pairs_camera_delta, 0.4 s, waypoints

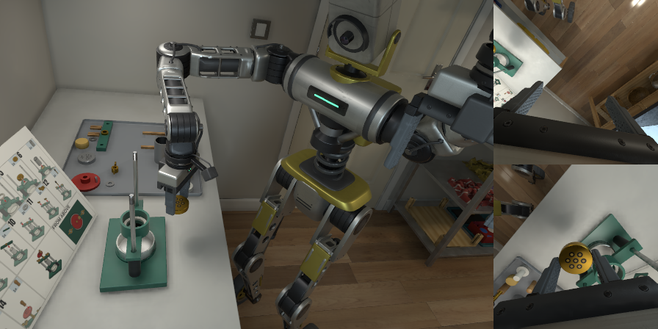R -168 90 816, -16 80 58, -33 51 -79, 55. L 224 23 388, -17 80 57, 67 52 -53, 110. Base. Camera 739, 17 -80 -57

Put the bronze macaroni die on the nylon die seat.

R: position x=-54 y=+11 z=-21 rotation rx=+0.0 ry=-1.9 rz=-0.9 grip=-5 | L: position x=+0 y=+0 z=+0 | base forward=+0 left=+0 turn_left=+0.0
